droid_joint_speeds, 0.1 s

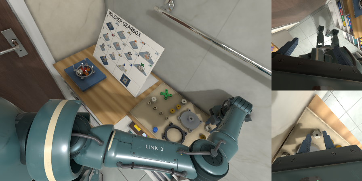R joints 100 103 -113 58 -84 77 -143, 190 -759 37, 1 -1 -100, -99 -12 -1, 37. L joints 167 54 -110 109 -33 115 -119, 241 243 453, 0 0 -100, 0 -100 0, 110. Torso joints 372. Base. Camera -56 -344 679, 57 -7 -82, -2 -100 8

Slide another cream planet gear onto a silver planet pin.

[-0.01, -0.05, -0.13, -0.08, 0.11, -0.10, -0.05, 0.67, 0.00, 0.00, 0.00, 0.00, 0.00, 0.00, 0.00, 0.00, 0.000, 0.000, 0.000, 0.00]
